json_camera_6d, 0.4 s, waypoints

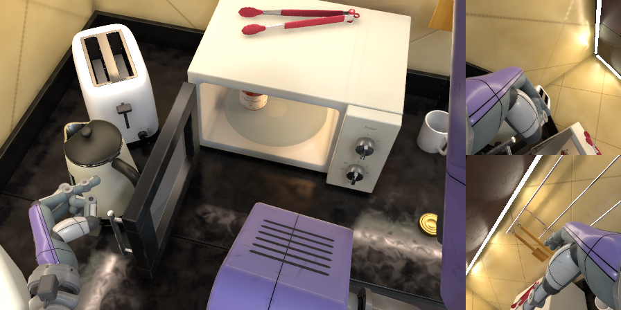R 483 -126 713, -86 -39 32, 50 -76 42, 96, tips 15 -12 123, 21 106 124, 4 106 125, -13 107 122. L -204 42 736, 57 -64 52, 82 46 -34, 0, tips 21 -44 80, 17 -47 124, 6 -44 75, -10 -40 66. Camera 887, 2 -60 -80
{"right": {"position": [0.483, -0.126, 0.713], "rotation": [-0.081, -0.526, -0.846, 0.496, -0.758, 0.424], "gripper": 0.096, "thumb": [0.015, -0.012, 0.123], "index": [0.021, 0.106, 0.124], "middle": [0.004, 0.106, 0.125], "ring": [-0.013, 0.107, 0.122]}, "left": {"position": [-0.204, 0.042, 0.736], "rotation": [0.020, -0.616, -0.787, 0.823, 0.457, -0.337], "gripper": 0.000, "thumb": [0.021, -0.044, 0.080], "index": [0.017, -0.047, 0.124], "middle": [0.006, -0.044, 0.075], "ring": [-0.010, -0.040, 0.066]}}

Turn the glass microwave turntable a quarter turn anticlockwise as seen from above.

{"right": {"position": [0.483, -0.136, 0.699], "rotation": [-0.081, -0.527, -0.846, 0.496, -0.757, 0.425], "gripper": 0.096, "thumb": [0.015, -0.012, 0.123], "index": [0.021, 0.106, 0.124], "middle": [0.004, 0.106, 0.125], "ring": [-0.013, 0.107, 0.122]}, "left": {"position": [-0.204, 0.042, 0.736], "rotation": [0.021, -0.618, -0.786, 0.824, 0.456, -0.337], "gripper": 0.000, "thumb": [0.021, -0.044, 0.080], "index": [0.017, -0.048, 0.125], "middle": [0.006, -0.043, 0.075], "ring": [-0.010, -0.040, 0.066]}}
